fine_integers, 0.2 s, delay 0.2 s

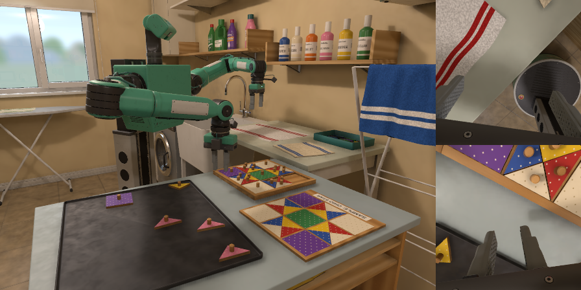R 533 -225 84, 0 0 -100, 99 12 0, 31. L 406 412 221, 0 0 -100, 0 -100 0, 110. Base. Camera 1021 -1093 439, -48 84 -26, 87 50 -1
53285,-22453,8419,20763,23528,0,3068,40554,41202,22149,31391,19,-33,11000,0,0,0

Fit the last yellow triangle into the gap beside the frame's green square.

43318,-28057,7633,15687,27290,-45,3068,40542,41162,22183,31408,18,-10,11000,-4,2,4
